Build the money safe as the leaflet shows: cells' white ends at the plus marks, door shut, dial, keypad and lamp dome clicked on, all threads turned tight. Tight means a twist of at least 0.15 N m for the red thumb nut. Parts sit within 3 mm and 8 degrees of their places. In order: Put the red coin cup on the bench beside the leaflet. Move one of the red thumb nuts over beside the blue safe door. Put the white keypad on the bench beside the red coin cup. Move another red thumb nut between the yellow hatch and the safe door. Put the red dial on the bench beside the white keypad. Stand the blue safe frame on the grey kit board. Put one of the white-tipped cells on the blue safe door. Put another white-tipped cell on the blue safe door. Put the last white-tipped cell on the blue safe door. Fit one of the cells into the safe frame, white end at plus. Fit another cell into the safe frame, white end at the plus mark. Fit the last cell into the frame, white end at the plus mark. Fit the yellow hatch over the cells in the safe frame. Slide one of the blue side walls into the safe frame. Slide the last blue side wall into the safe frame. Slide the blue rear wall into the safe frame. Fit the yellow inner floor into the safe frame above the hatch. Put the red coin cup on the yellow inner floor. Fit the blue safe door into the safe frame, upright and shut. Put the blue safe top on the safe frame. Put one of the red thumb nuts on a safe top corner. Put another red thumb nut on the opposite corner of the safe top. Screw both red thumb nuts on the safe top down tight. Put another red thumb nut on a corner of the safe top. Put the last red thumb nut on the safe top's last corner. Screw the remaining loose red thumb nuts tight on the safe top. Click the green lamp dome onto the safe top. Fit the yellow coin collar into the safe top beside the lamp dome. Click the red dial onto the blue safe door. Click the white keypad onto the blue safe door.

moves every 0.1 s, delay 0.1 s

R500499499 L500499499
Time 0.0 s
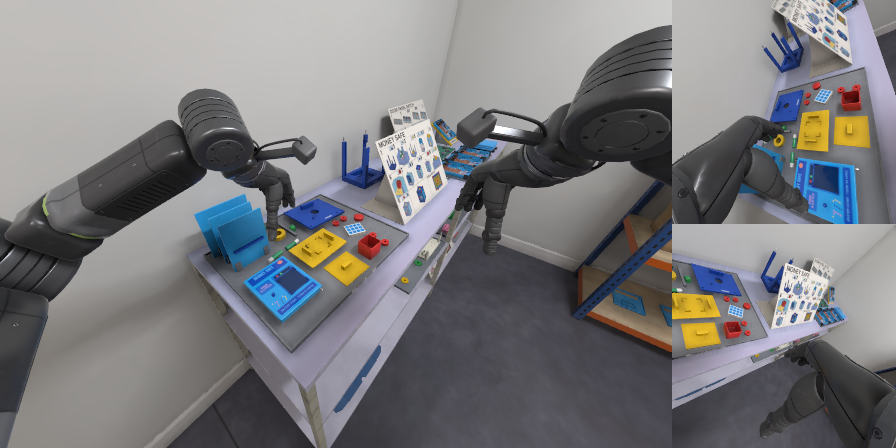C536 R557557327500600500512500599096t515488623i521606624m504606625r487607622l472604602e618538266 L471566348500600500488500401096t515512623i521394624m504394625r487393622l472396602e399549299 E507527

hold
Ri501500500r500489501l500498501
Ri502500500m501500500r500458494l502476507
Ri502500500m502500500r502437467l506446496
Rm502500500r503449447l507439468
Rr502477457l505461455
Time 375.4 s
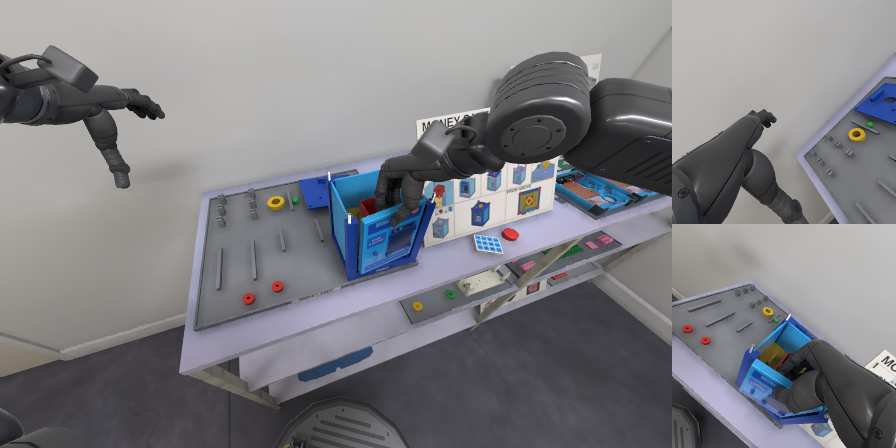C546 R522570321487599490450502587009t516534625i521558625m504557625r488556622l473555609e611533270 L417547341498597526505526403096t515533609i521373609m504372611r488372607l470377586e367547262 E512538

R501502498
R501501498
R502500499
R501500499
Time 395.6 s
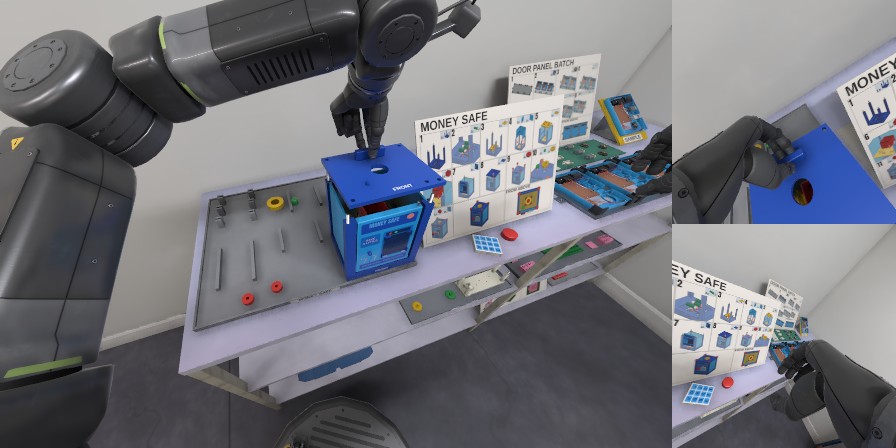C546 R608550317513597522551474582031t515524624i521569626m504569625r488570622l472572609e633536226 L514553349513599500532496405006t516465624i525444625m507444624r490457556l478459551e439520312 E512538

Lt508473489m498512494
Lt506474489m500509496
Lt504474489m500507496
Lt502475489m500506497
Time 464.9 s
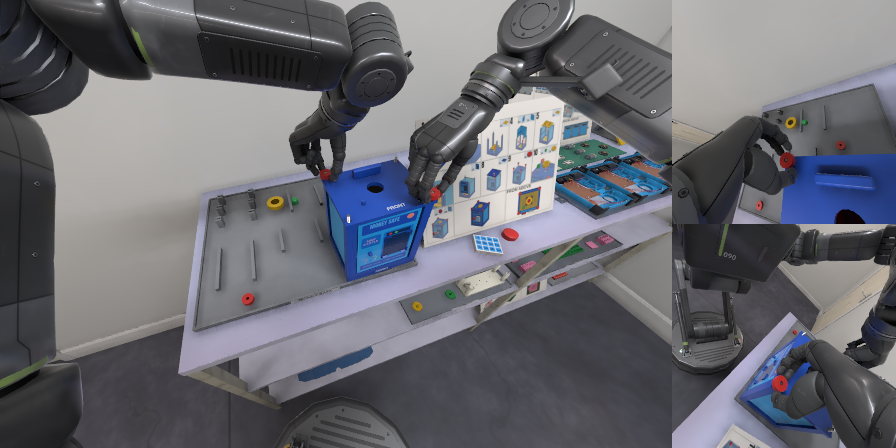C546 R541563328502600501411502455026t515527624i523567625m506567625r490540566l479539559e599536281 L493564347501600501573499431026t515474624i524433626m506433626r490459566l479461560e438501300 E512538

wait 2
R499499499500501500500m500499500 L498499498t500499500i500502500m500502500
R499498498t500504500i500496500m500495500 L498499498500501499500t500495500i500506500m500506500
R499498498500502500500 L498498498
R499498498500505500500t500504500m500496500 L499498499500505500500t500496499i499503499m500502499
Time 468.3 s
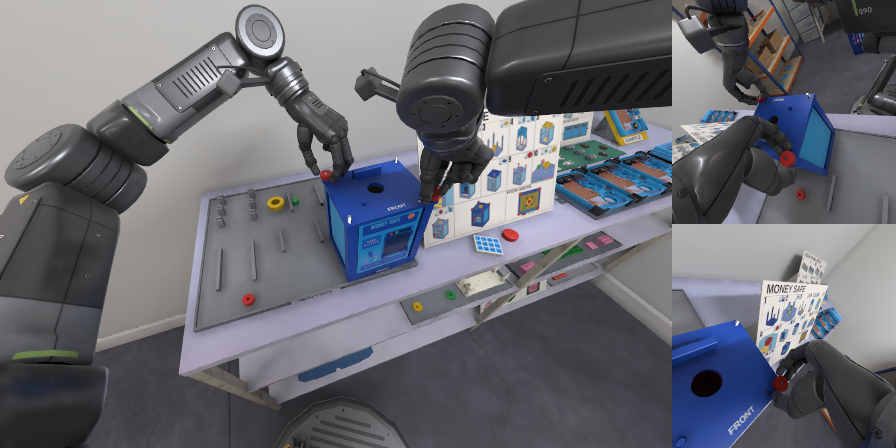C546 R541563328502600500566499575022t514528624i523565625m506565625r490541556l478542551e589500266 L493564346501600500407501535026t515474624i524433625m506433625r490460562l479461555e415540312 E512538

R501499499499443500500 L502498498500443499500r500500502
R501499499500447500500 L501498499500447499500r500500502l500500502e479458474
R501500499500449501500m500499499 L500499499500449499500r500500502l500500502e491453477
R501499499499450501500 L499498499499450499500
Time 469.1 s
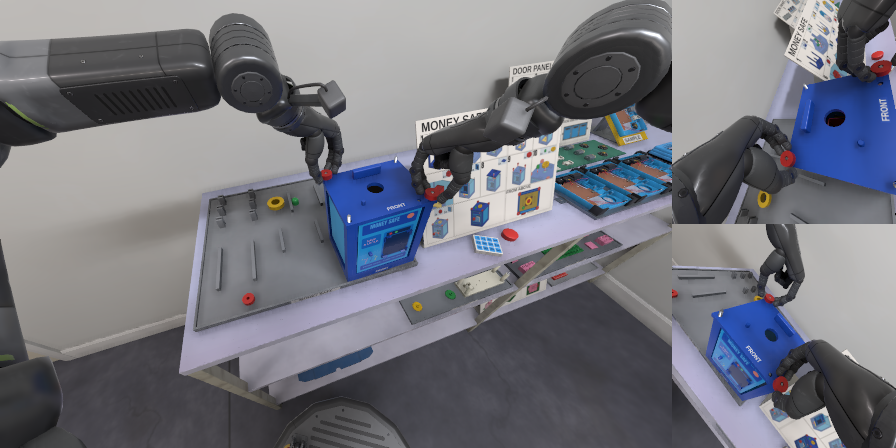C546 R540563328503600500433502574022t514528624i523565625m506565624r490541556l478542551e615525261 L493564347502600500454501411026t515473625i524432625m506433625r490460566l478461559e405516299 E512538

R500499499499442500500 L500498499499442500500
R500499499499439500500m499499500 L500498499499439500500e558474504
R499499499499436500500m500500501 L501499499499436500500
R499499500499442500500e458506536 L502499498499442500500t505500500e560484502
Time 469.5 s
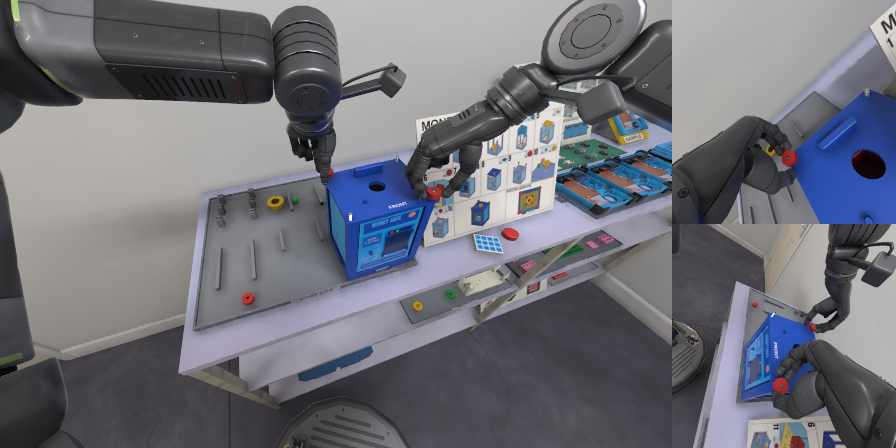C546 R541563328503600500400503508023t515526624i523565625m506564624r490541556l478542551e610535272 L493564347502600500527500404026t511474624i524432625m506433625r490459566l479461560e422505300 E512538

R498499500499463500500t499503499 L502500498499463500500t508501500
R499499499500484500500t498504499 Lt510505501
L503500497499497500500t510507502
Rt497504499 Lt510509502
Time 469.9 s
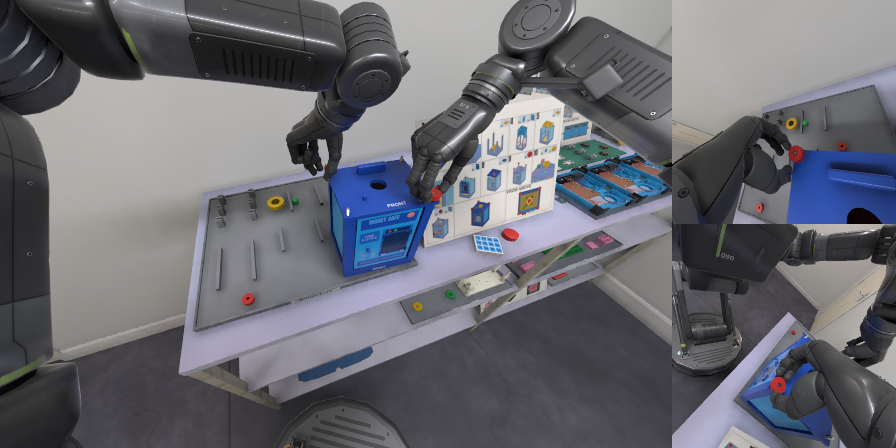C546 R541563328501600500411501455024t516526624i523565625m506565625r490541556l478542551e599537281 L492563347502600501573500431020t510467622i524432625m506433625r490459566l479461560e437501300 E512538

L504500498t511510502
R499499500t498505499 Lt511512502
Rt498506499 Lt511513503
Lt511513503
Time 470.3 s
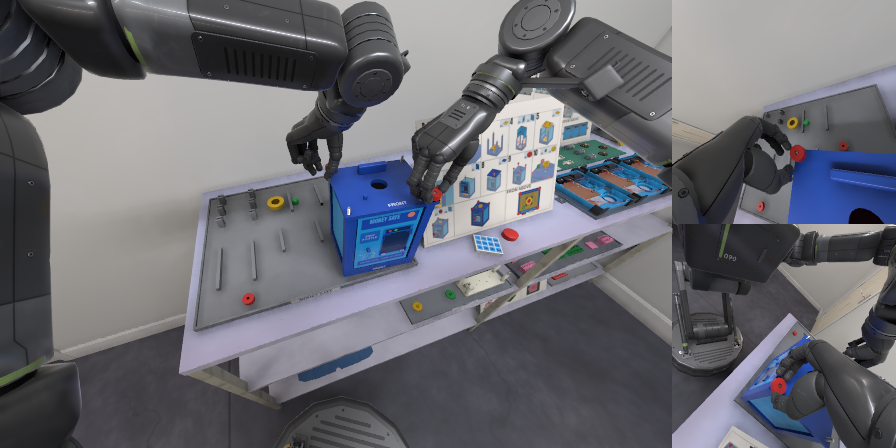C546 R541563328501600500411501455024t514525624i523565625m506565625r490541556l478542551e599537281 L492563347501600501573500432020t513468622i524432625m506433625r490459566l479461560e438501300 E512538

Rt499507499 Lt512514503
Lt512515503
Rt499508498 Lt513516503
hold
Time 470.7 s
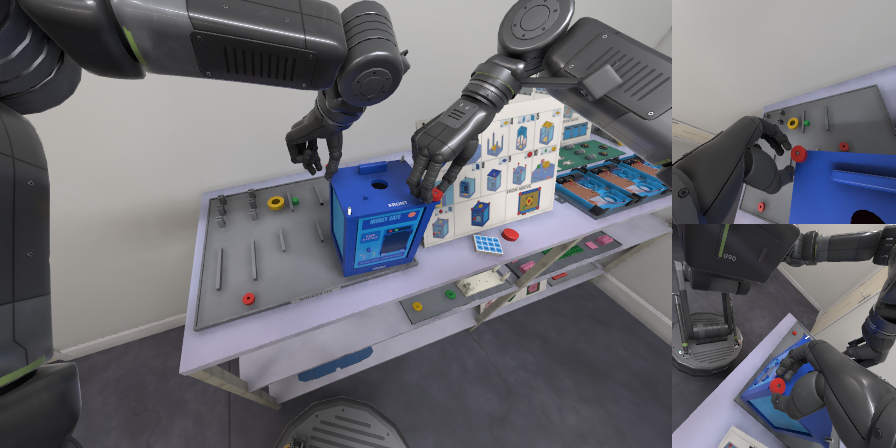C546 R541563328501600500411501455024t514525624i523565625m506565625r490541556l478542551e599537281 L492563347501600501573500431022t513469623i524432625m506433625r490459566l479461560e438501300 E512538

R500498499t500509498 Lt513517502
R500495499t500509498 Lt514517502
R500491499 Lt514518502
R500488498t501509498 Lt514518502
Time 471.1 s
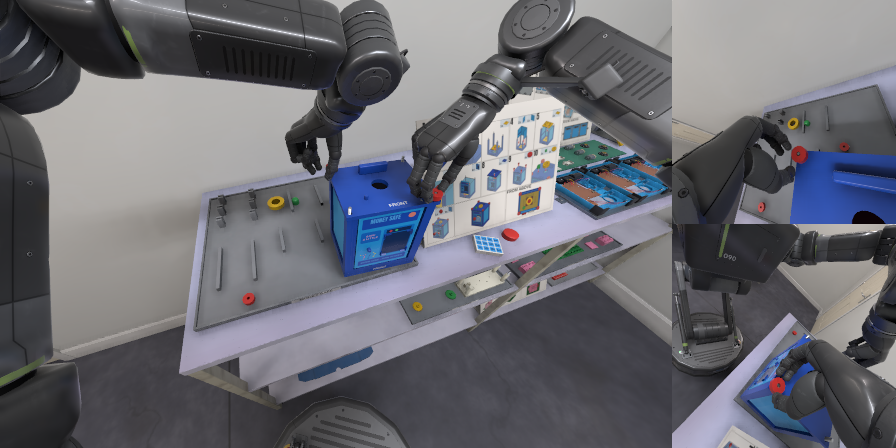C546 R541563329501600500411501455024t513526624i523565625m506565625r490541556l478542551e599537281 L492563347501600501573500431023t514470624i524432625m506433625r490459566l479461560e438501300 E512538

R500487498t501508498 Lt514519502
R501489499t501498500i500501500m500502500r500500503l501498502 L504503498
R500491499t501493502r500499504l500499503 L501501498t506507500
Ri500502500m500502500r500501505l500499504 L499500497t505503499
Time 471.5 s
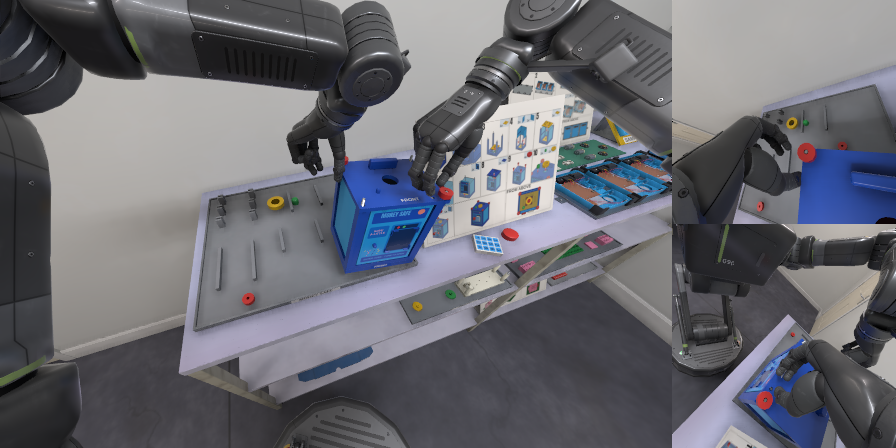C546 R540558328501600500411501455016t514534622i523565625m506565625r490541557l478541552e598535281 L492563347502600501573500431036t523483626i524432625m506433625r490459566l479461560e438501300 E512538

R500497499t501495501r500500505l500499503 L499498497t504501499
Rm500501500r500500504l501498503 L499496497t499498500
Rt500499500r500499503l501499503 L499493498t497497500
Rr500500502 L499491500t499497500
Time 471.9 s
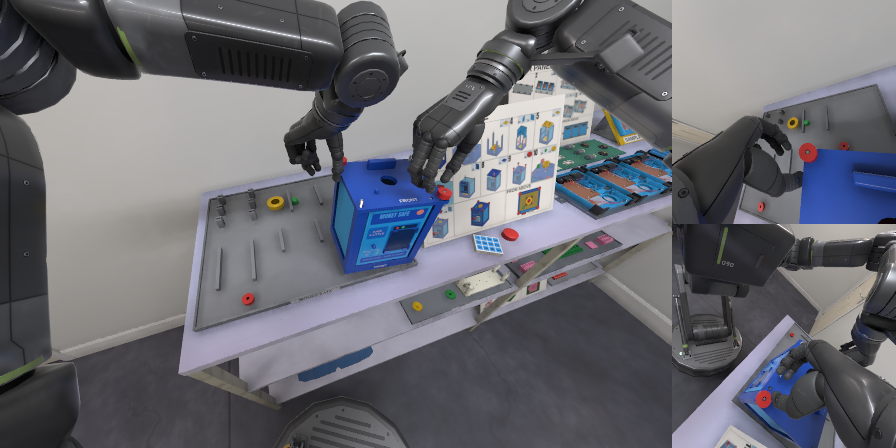C546 R540557328502600500411502455025t515527624i523567625m506567625r490541563l478539556e597534281 L491563346502600501573500431035t523483625i524432625m506433625r490459566l479461560e436501299 E512538

Rr500500502l500500502 L501489501t499497500
L505488502t499498500
Rl500500501 L506489502t496496499
L507492502t496496499
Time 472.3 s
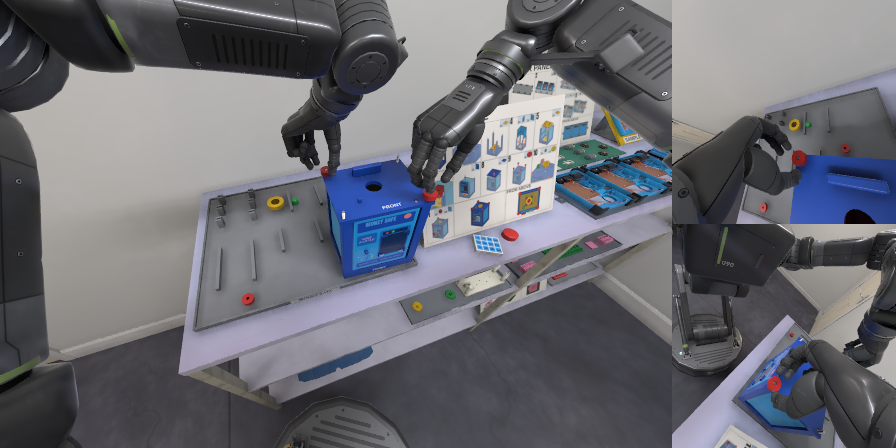C546 R540557328502600500411502455026t515527624i523567625m506567625r490540566l478539559e597534281 L491559347502600501573499431030t520478625i524432625m506433625r490459566l479461560e436500299 E512538

L505495501
L503498500
Lt499499500
hold
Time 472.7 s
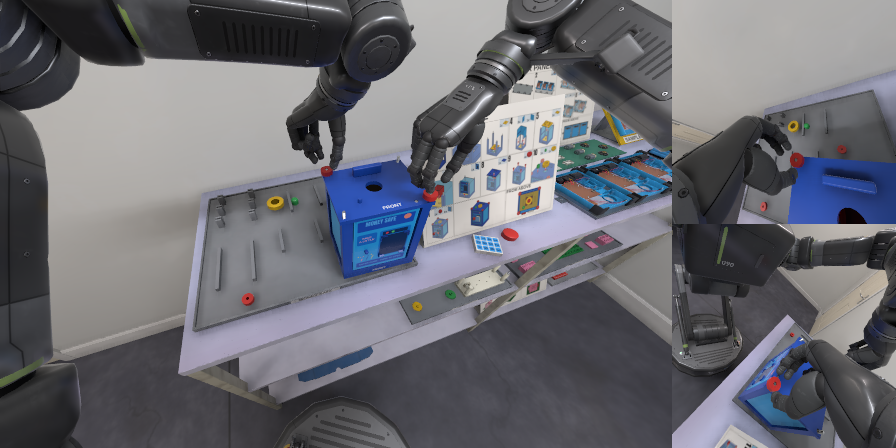C546 R540557328502600500411502455026t515527624i523567625m506567625r490540566l478539559e597534281 L493557348502600500573499431027t516474624i524432625m506433625r490459566l479461560e438500299 E512538

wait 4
R499498498 L499498499
hold
hold
hold
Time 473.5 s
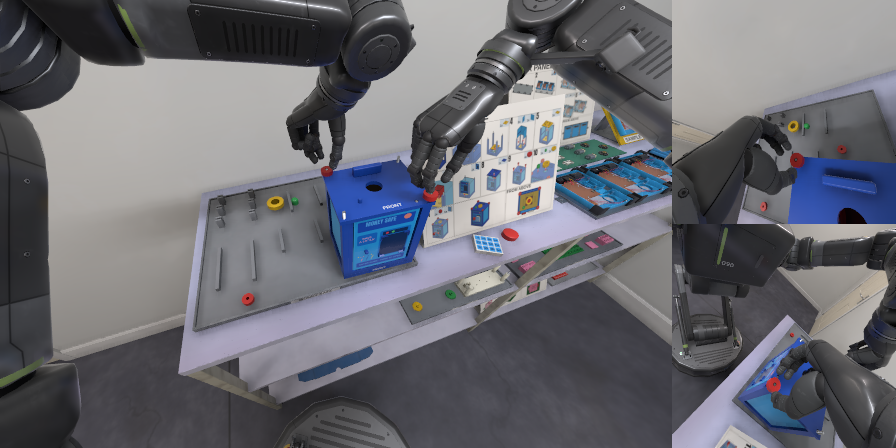C546 R540557328502600500411502455026t515527624i523567625m506567625r490540566l478539559e597534281 L493557348502600500573499431026t515474624i524432625m506433625r490459566l479461560e438500299 E512538

R498501497500500499500 L500501501
R496503496 L500504503
R496507496 L500509503
R498510498501501500500 L500511501
R499511499 L500512499e502502502
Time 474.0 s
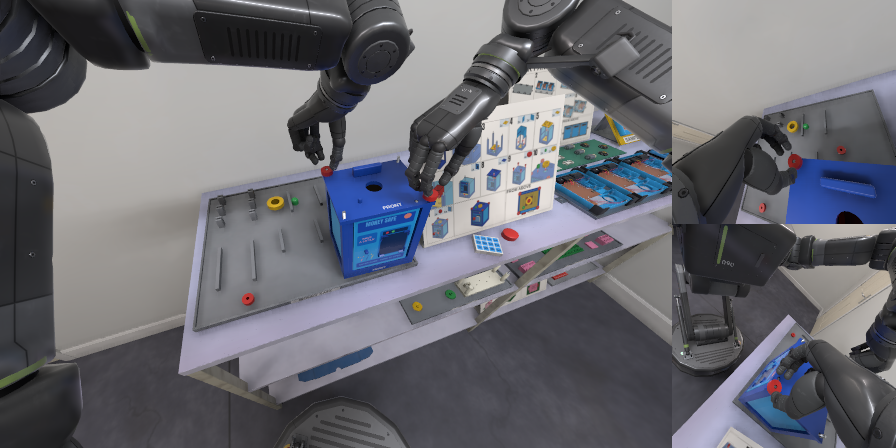C546 R539558327503600500411502455026t515527624i523567625m506567625r490540566l478539559e597535281 L493559349502600500573499431026t515474624i524432625m506433625r490459566l479461560e439501300 E512538

R500510499t500502500i500499500m500498500 L500509499t500498500i500502500m500502500
R499506499t500504500i500497500m500496500 L499505498t500495500i500505500m500504500
Rm500496500 Lm500504500
R499499499500501500500t500499500i500497500m500496500 L499500499i500501500m500501500
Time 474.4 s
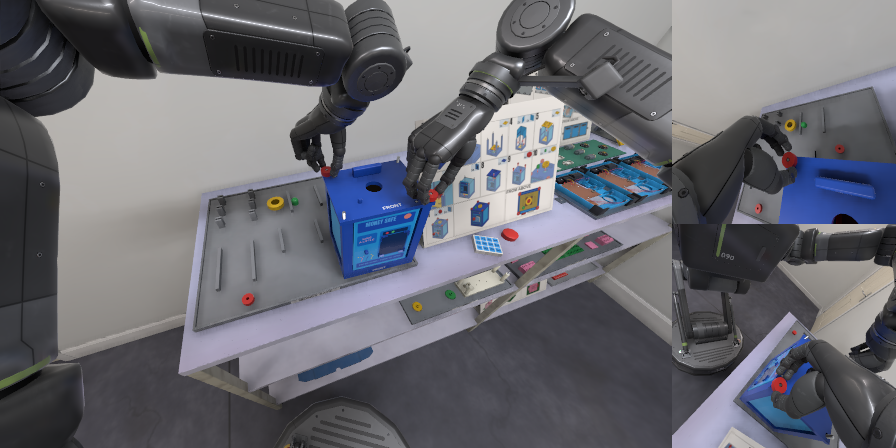C546 R539563327502600501410503456023t515527624i523566625m506566625r490540566l478539559e599537281 L493563349502600500573499431022t515472624i524434625m506435625r490459566l479461560e439502300 E512538

R499499499500505500500t500503499i500501500m500499499e504497496 L499499499501505500500t501483494i499508497m500507497r500500498l500500498
R499499499500524500500t502518495i499494498m500493497r500500498l501500499e519494484 L499499499501523500500t503469487i498515495m499513494r500500497
R500499499501546500500t503524492i499491497m500491496r500500497l501500497 L499499500501542500500t504466484i498517493m499514493l500500497
R499498498502559501500t502520494i499492498 L499499499501554500500i497518494m499514494r500500497e448512497
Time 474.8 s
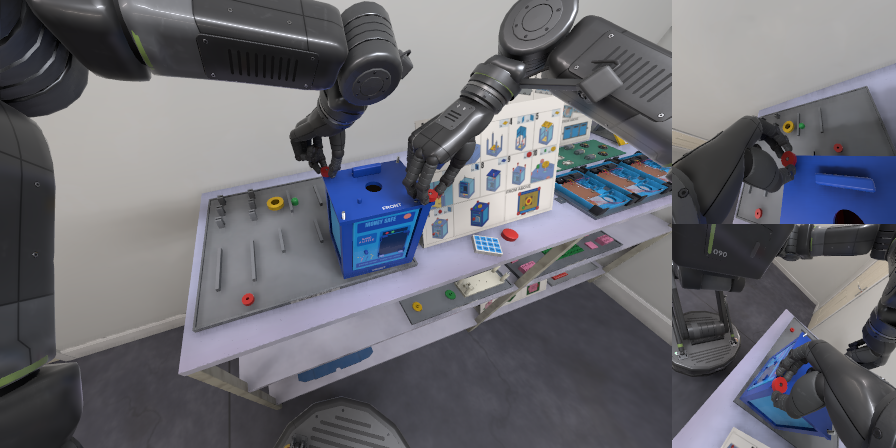C546 R539563327503600501406503466019t515529624i523563625m506563624r490540566l479539559e601536279 L493564349502600501565499424016t515468624i524436625m506439624r490460565l479460558e436501300 E512538

R499498498502562501500t503523492i498489497m499489495r500500497l501500497 L499498499501556500500t504469487i497517494m500513495r500500497l501500498
R499498498502559501500t504527489i498487496m499486494r500500497l501501498e522476466 L499498499501554500500t503472488m500512495r500500497l501499498e451521497
R499498499502555501500t505530487i498486495m499485493l501501498 L499499500501551500500t502476490i497515495m501511495r500500497l501499498
R499498499502553501500t506532485i498485494m499484492r500500497l500500498e503467478 L499499499501549500500t501480493i498512497m501508497l500500498
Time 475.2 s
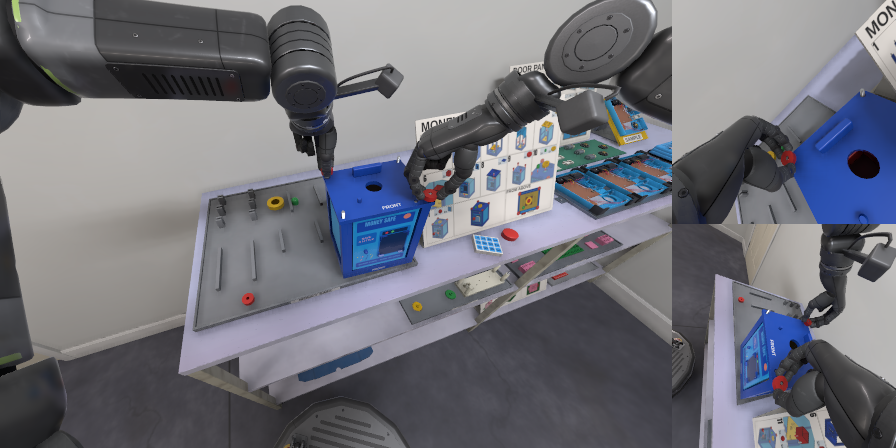C546 R539563327504600500410503544016t514532624i523563625m506562624r490540562l479539555e614530266 L493563349501600500499500400014t516467624i524436625m505439624r490460561l479460555e417507299 E512538

R499498499502552501500t506533485i497483494m499483492l500500498 L500499499501547499500t500485495i498510497m501506497r500499497l500500498
R499498499502553501500t505530487i497485495m499484493r500501497l500500498 L500499498501548499500t500488496i498509497m500505498l500500498e478528503
R499498499502553501500t504527489i498486495m500485494l500501498 L500499498501548500500t500490497i498507498m500504498r500499498l500499498e485533508
R499498499502554500500t503525491i498488496m500488496r500501498 L501499498502549500500t501490497r499499498e493545516
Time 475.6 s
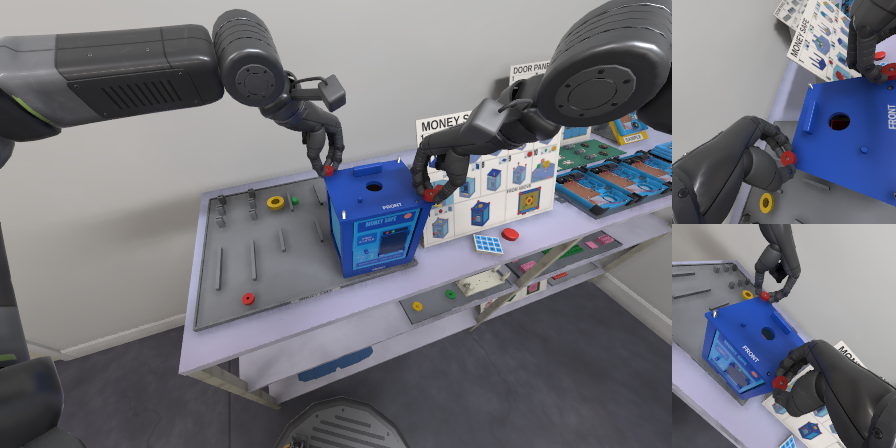C546 R539563327503600500460501592015t515532623i523562625m505561624r490540559l479540553e613518259 L493563349502600500438501421016t515468624i524436625m506438624r490459558l479460553e404518299 E512538

R499499499502556500500t503521492i499490496m501490496r500501498l500501499 L500499499502551500500t501485495i499509497m500506498
R499499500502559500500t502518494i498491497m501491496l500501499e450468519 L499500499501554500500t502484495i499510497r499499499l500499499e515542524
R500498499502551500500t501510497i499495499m500495498 L500499499501547500500t501491498i499505499m500503499r500499500
R500498499501531499500t500501500i500499500m499499500r500500501l500500501 L501499498501528500500t500499500i499500500m500500499r501500500l500500501
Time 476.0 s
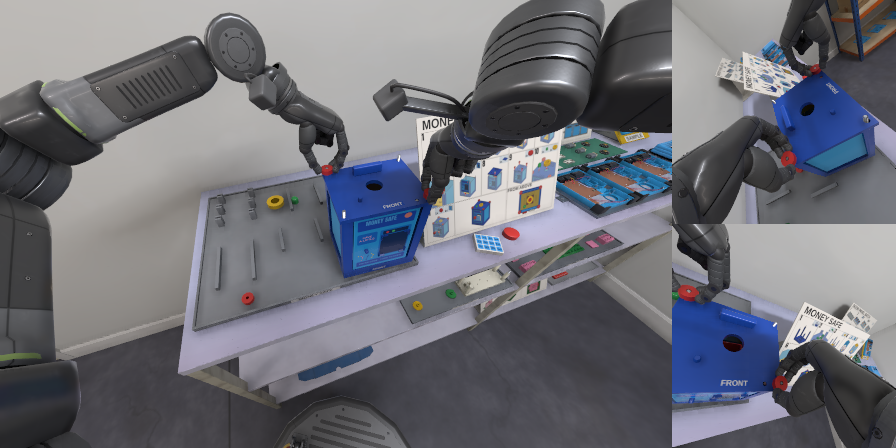C546 R539562327501600500533499595016t515532624i524562625m506562625r490542556l479541551e599505263 L493563349502600501403502477016t515468624i524436625m506438625r490458556l478459551e405533306 E512538

Rt501500500i500501500m499500500r500499501l500499501 Lt499501500i499499500m500499500l500501501
Rt501499500m500501500 Lt498502500i500499500m500498500
Rt501499500i500502500m500502500 Lt498502500i500498500m500497500
Rt501498500i500502500m500502500 Lt499502500
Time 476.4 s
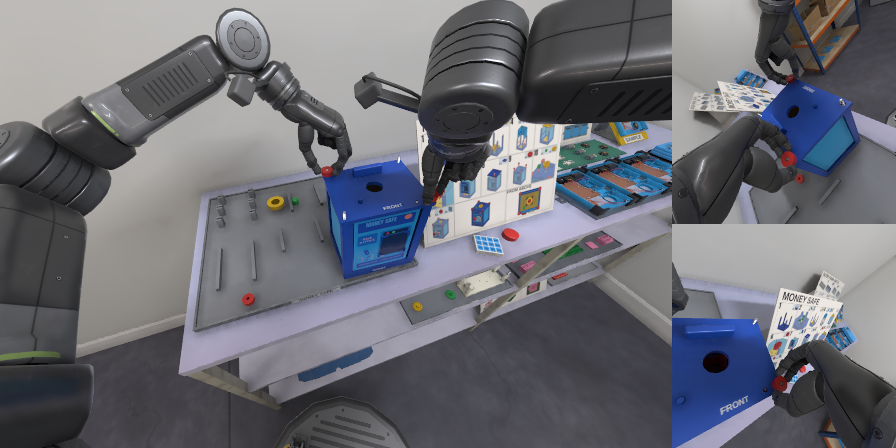C546 R539563327502600501557498582020t514529624i524564625m505563625r490541557l478540552e592502266 L494563349502600501400502502020t516471624i523435626m506437624r491458556l478459552e409538309 E512538

Rt501498500i500503500m500502500 L500499499500500500500m500498500
Ri500502500
R500499499500492500500t500498500i499500500m500501500r500500503l501499503 L500499499500495500500
R500499499500477500500i500499500m501501500r500499504 L500499499499483500500t500501500r500502502l501501502
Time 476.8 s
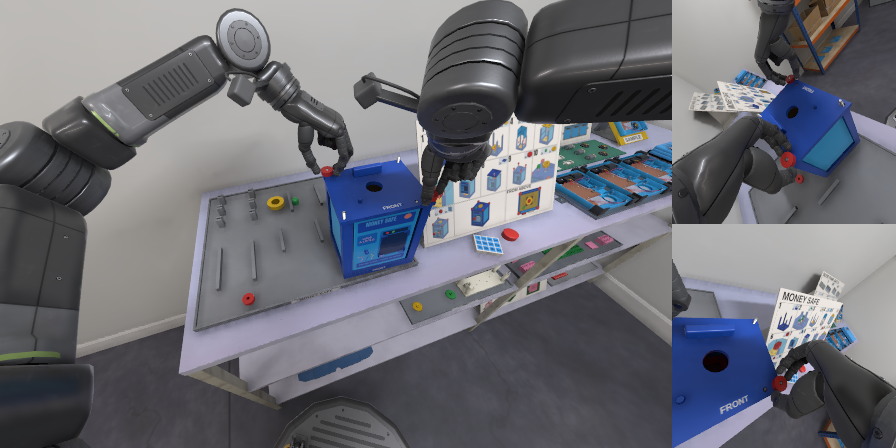C546 R539563327503600500556498583024t515527624i524567625m505566625r490541557l478540552e592502266 L494563349502600501400502502024t515472624i523433626m506434624r491458556l478459552e409538309 E512538

R501499498500464500500m501501500e533515487 L500499499499472500500m500499501r499502506l501501504
R502499498499457500500i500501500r499501504l500500505 L501498498500468500500
R501499498499456500500i500501500r499501504l500500504 L501498498500467500500l500501504e489485490
R501499499499456500500 L501499499500467500500r500500502l500501503
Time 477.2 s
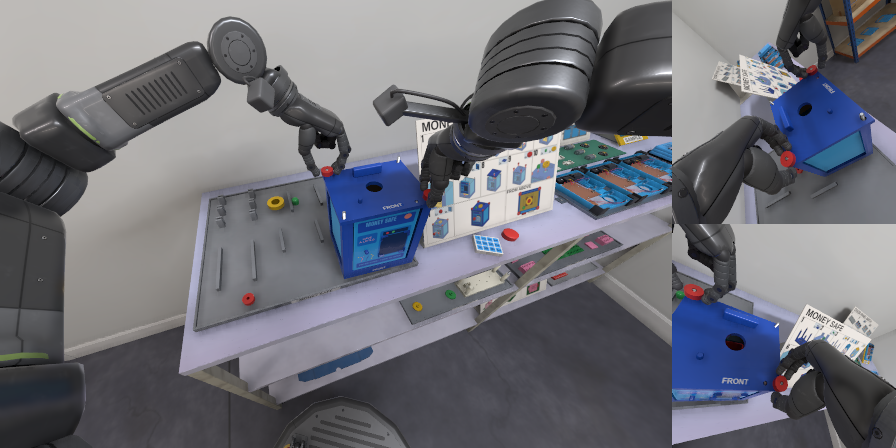C546 R539563327503600500512499599026t515526624i524567625m506567625r490541563l479539557e602507262 L493563349502600501406502467025t515473624i523433626m506433625r490460562l479460556e404535306 E512538

R501499499500463500500r500500502l500500502e523522492 L500499500500473499500r500500502
R501499500500479500500 L500498500500485499500r500500502l500500502
Rr500499501 L500498499r500500502
R499499499 L499499499500499500500r500500502
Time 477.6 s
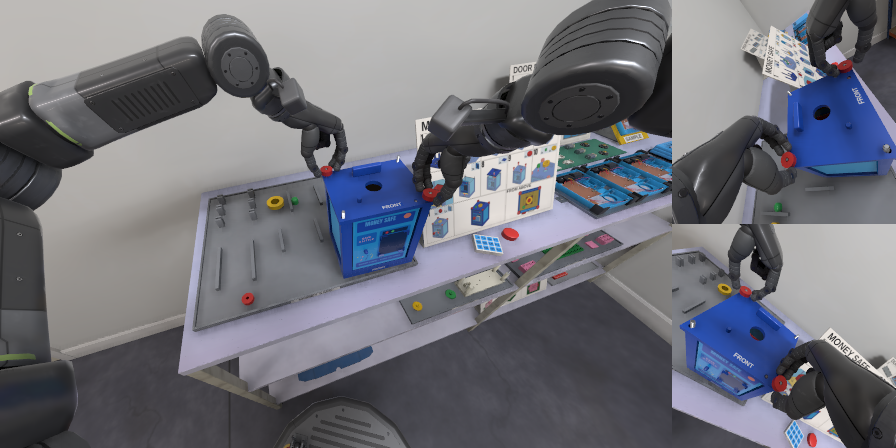C546 R539563327503600501472500596026t515526624i524567625m506567625r490541566l478539560e611514259 L493563349502600501420502440025t515473624i523433626m506433625r490460564l478461559e402530303 E512538

hold
hold
R501501499500500501500 L501499498l501500500
R500502500t500501500i500498500m500497500 L501500498500500501500t500498500i500503500m500502500
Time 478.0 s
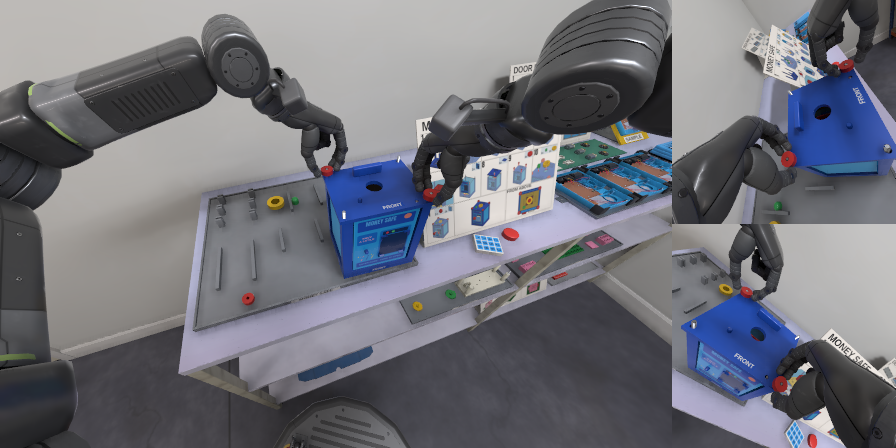C546 R539563327503600501472500596026t515526624i524567625m506567625r490540566l478539560e611515259 L493563349502600501420502440025t515473624i523433626m506433625r490460566l478461559e402530303 E512538

R500502500t500504500i500496500m500495500 Lt500495500i500506500m500505500
Ri500496500m500495500 Lm500505500
Rt500504500i500496500m500495500 Lt500496500i500506500m500505500
Rt500499500i500496500m500499500 Lt500495499i500503499m500503499
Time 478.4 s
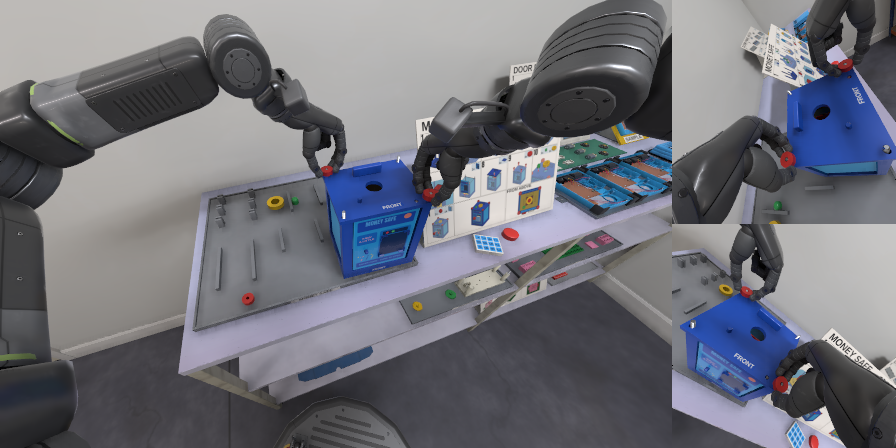C546 R539563328502600501472500596020t515528624i524564625m506563626r490540566l478539560e611515259 L493563349502600501420502440019t515471625i524437626m506436626r490460566l479461559e403530303 E512538

Ri500495500 Lt502482494i499509497m500509496r500499498l500500498
Rt500505499i500499500m500497499 Lt503471488i498514494m500514493r500500497
Rt501519495i499494498m500491497r500501498l501500498 Lt504468485i497516493m499516492r500500497l501500497
Rt503530489i498488495m499485493r500500497 Lt503468486i497517494m499517492r500500497
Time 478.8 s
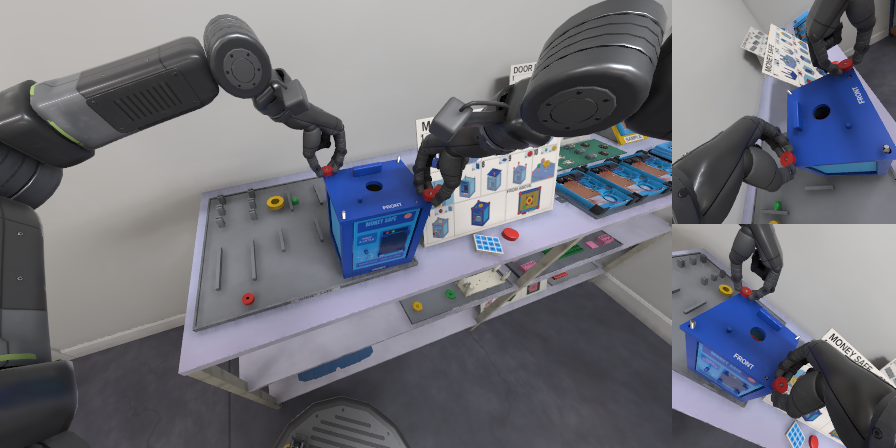C546 R539563328502600501472500596019t515528624i524561626m506562626r490540566l478539560e611515259 L493563349501600501420502440015t516468624i524439625m507437625r490460564l479461558e403530303 E512538

Rt504534486i497485494m499483492l501500497 Li497517494r500500497l501499498
Ri497485494m499483492r500500497 Lr500500497l500500498
Rr500500497l501500497 Lr500500497l500500498
L500498499500501500500
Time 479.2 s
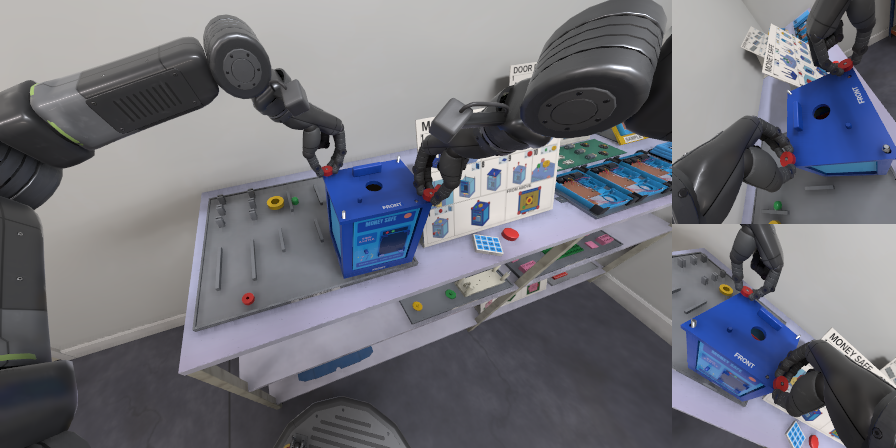C546 R539563327502600501471500596015t515531624i524560625m505561625r490540562l479539557e611515259 L493563349502600501420502440015t516468624i525439625m506437625r490460560l479460555e403530303 E512538

R500500499r500500497l500500498 L500499499r500499497l500499498
R500500499500501500500l500500498
R500501499 L500500499500501500500
R500501499500502500500i497485494r500501498l500501498 L500500499500502500500r500499499l500499499
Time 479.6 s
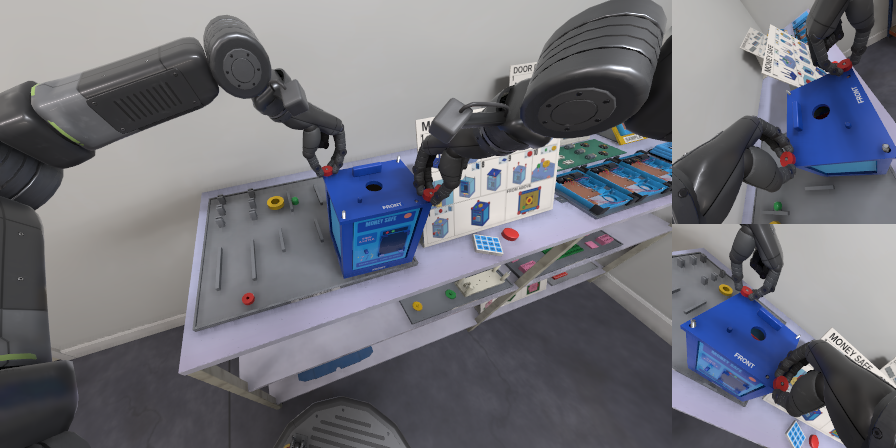C546 R539563328502600501472500596015t515531624i524560625m505561625r490540559l479539554e611515259 L493564349502600501420502441015t516468624i525439625m506438625r490459557l479460553e403530304 E512538

R500501500500508500500 L500500499500508500500
R500501500500514500500 L500500499500514500500
R500501499501519500500r500501499l500501499 L500500499500518500500r499499499l500499499e502505503
R500501499501520500500 L500500499500520500500
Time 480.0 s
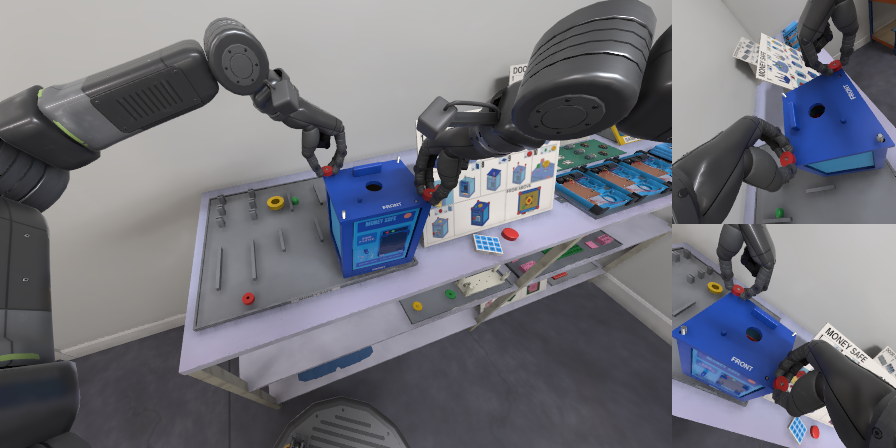C546 R539563328502600501484499599015t514531624i524560625m505561625r490541558l478540552e610514260 L493564349502600501413502451014t517468624i524439626m506438625r490459557l478459552e403532304 E512538

R501501499500520500500 L501500498501520500500
R501501499500520500500r500501499l500501499 L501500498501520500500t498468486m500514493r500499499
R500501499500520500500 L500500498500520500500
R500501499500520500500e483488506 L500500498500520501500
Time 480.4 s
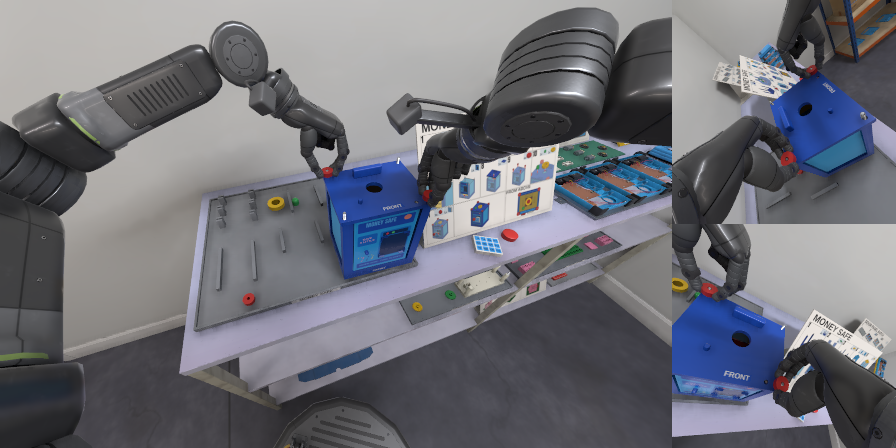C546 R539564328502600501510499599014t513531624i524559625m505561625r490542557l478542551e606510262 L494564350502600501403502475014t521468624i524439626m506440625r490458556l478458551e405535306 E512538

R501501499500520500500 L501500498500520501500t494468486i496518493m499513494
R501501499500521500500t508532486r499501499 L501500498500520500500
R501501499500521500500 L500500498500521500500
R501501499500520500500 L500500498501521500500t493468485m500512494e512502506
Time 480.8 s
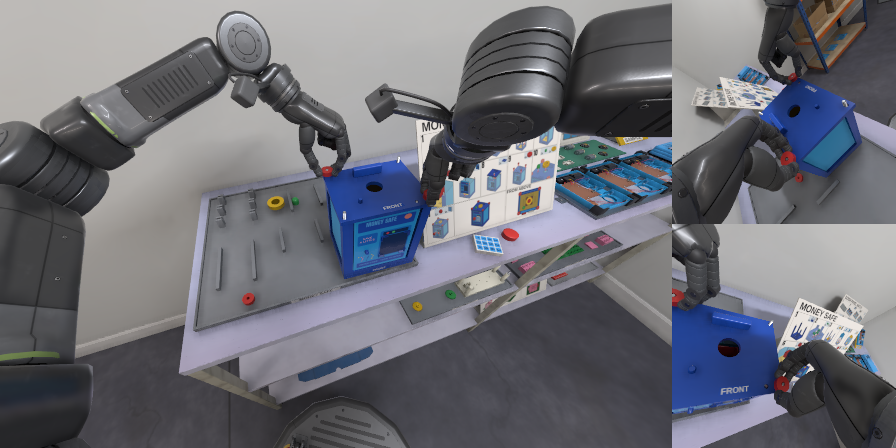C546 R539564328501600501536498593014t511531624i524559625m505561625r490543556l478542551e599506264 L494564349502600500400502501014t522468624i522438626m506440625r490457556l478458551e408537309 E512538

R501501498500520500500t510532486 L500500498501520501500
R501501498500520500500 L500500498501519501500t491469485
R501501498500514500500 L500500498500514501500t489469485i499520492
hold
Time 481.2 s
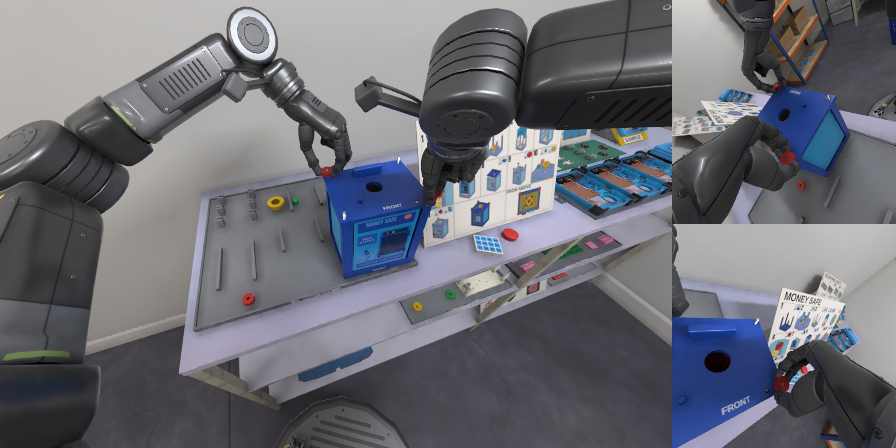C546 R539564328502600501558498582014t511531624i524559624m505562625r489543556l478542551e593503267 L494564349502600501403502526013t523467624i522437626m506440624r490457556l478458551e413538311 E512538

Rt511532486
Rt510527490i497489496m500485494 L500499498t493475490i497515495m500510496
R501500499t504510498i499496499m500494498 Lt496491497i498504499m500505498
Rt500499500i500501500m499500500 Lt501501500i499498501m500501500
Rt500499500m500501500 Lt501502500i499497500m500500499
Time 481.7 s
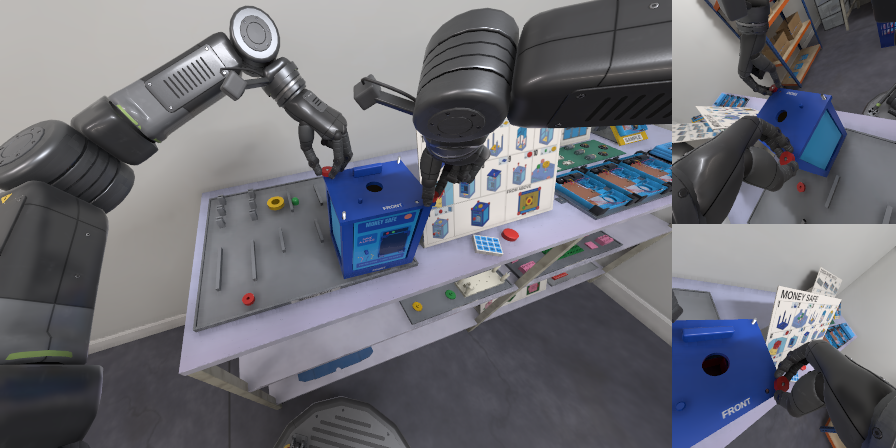C546 R539564328502600501560498580015t511531624i524559625m506562626r489543556l478542551e591503267 L494564349502600501404502529013t521467624i524439626m505438625r490457556l478458551e415538312 E512538

Rt500499500i500502500m500502500 Lt500502500i499497500m501499500
R501500498500501500500t501499500i500502500m500502500 Lt500502500i500497500m501498500
Rt501496499i500505500m500504499r500500501l500500501 Lt499504500i500495500m501496500r500500501l500500501
Rt503496500i499507500r500498504l501498504 Lt495505501m500496500r500501504l501502503
